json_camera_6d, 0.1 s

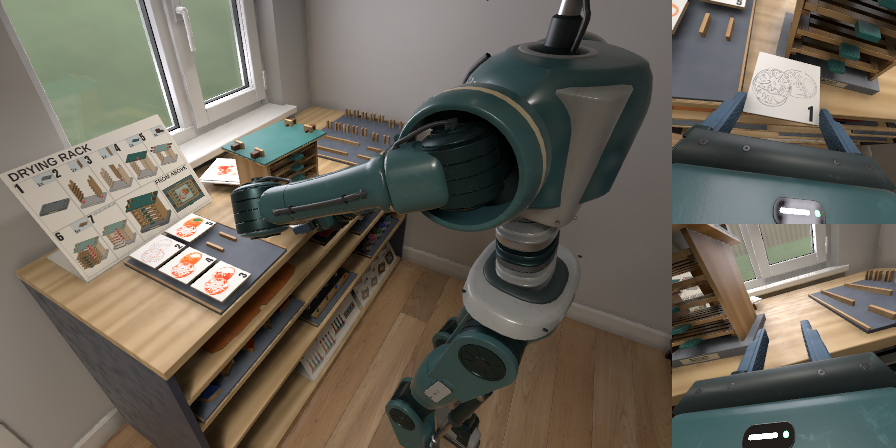R 67 -163 1201, -79 -36 50, 62 -48 63, 46. L -67 -10 988, -62 21 75, 61 -48 63, 99. Base. Camera 654, -2 -80 -60
{"right": {"position": [0.067, -0.163, 1.201], "rotation": [-0.016, -0.804, -0.595, 0.616, -0.477, 0.627], "gripper": 0.046}, "left": {"position": [-0.067, -0.010, 0.988], "rotation": [-0.497, -0.851, -0.169, 0.606, -0.479, 0.635], "gripper": 0.099}, "base": [0.000, 0.000, 0.000]}

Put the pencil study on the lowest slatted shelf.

{"right": {"position": [0.067, -0.163, 1.201], "rotation": [-0.016, -0.804, -0.595, 0.616, -0.477, 0.627], "gripper": 0.046}, "left": {"position": [-0.037, -0.035, 1.020], "rotation": [-0.494, -0.853, -0.165, 0.614, -0.477, 0.628], "gripper": 0.088}, "base": [0.000, 0.000, 0.000]}
